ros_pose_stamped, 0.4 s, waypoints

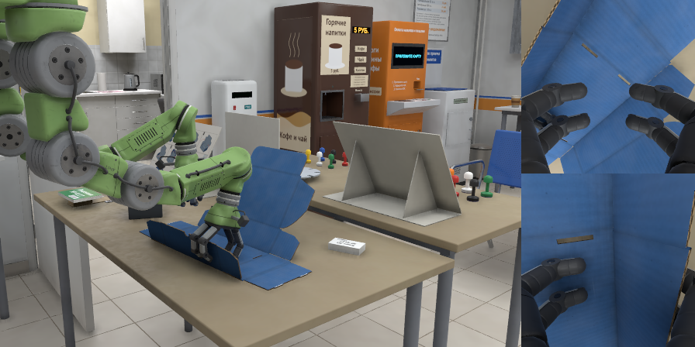R 458 -126 11, -31 -3 -95, -95 -5 31, 43, tips 18 -29 130, 18 31 131, -18 31 131, -18 -31 130. L 514 70 107, 6 -4 -100, 71 71 1, 40, tips 19 28 131, 18 -28 130, -18 -27 130, -18 27 130. Base. Camera -209 -1155 510, 61 76 -22, 78 -62 0
right_pose: {position: {x: 0.4579, y: -0.1258, z: 0.0107}, orientation: {x: 0.716, y: -0.680, z: -0.105, w: 0.119}}
right_gripper: {position: 0.0433}
right_thumb: {thumb_x: 0.0184, thumb_y: -0.0287, thumb_z: 0.1299}
right_index: {index_x: 0.0184, index_y: 0.0306, index_z: 0.1307}
right_middle: {middle_x: -0.0184, middle_y: 0.0312, middle_z: 0.1308}
right_ring: {ring_x: -0.0184, ring_y: -0.0307, ring_z: 0.1304}
left_pose: {position: {x: 0.5144, y: 0.0700, z: 0.1073}, orientation: {x: 0.382, y: 0.924, z: -0.007, w: 0.035}}
left_gripper: {position: 0.0399}
left_thumb: {thumb_x: 0.0187, thumb_y: 0.0277, thumb_z: 0.1311}
left_index: {index_x: 0.0184, index_y: -0.0282, index_z: 0.1303}
left_middle: {middle_x: -0.0184, middle_y: -0.0269, middle_z: 0.1303}
left_ring: {ring_x: -0.0184, ring_y: 0.0274, ring_z: 0.1302}
base: {forward: 0.0000, left: 0.0000, turn_left: 0.000}

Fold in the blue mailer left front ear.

right_pose: {position: {x: 0.4553, y: -0.1258, z: 0.0030}, orientation: {x: 0.715, y: -0.677, z: -0.119, w: 0.128}}
right_gripper: {position: 0.0527}
right_thumb: {thumb_x: 0.0184, thumb_y: -0.0373, thumb_z: 0.1326}
right_index: {index_x: 0.0184, index_y: 0.0314, index_z: 0.1307}
right_middle: {middle_x: -0.0184, middle_y: 0.0288, middle_z: 0.1301}
right_ring: {ring_x: -0.0184, ring_y: -0.0309, ring_z: 0.1306}
left_pose: {position: {x: 0.4422, y: 0.1133, z: 0.1005}, orientation: {x: 0.644, y: 0.764, z: -0.005, w: 0.041}}
left_gripper: {position: 0.0385}
left_thumb: {thumb_x: 0.0187, thumb_y: 0.0270, thumb_z: 0.1303}
left_index: {index_x: 0.0184, index_y: -0.0272, index_z: 0.1303}
left_middle: {middle_x: -0.0184, middle_y: -0.0273, middle_z: 0.1303}
left_ring: {ring_x: -0.0184, ring_y: 0.0274, ring_z: 0.1312}
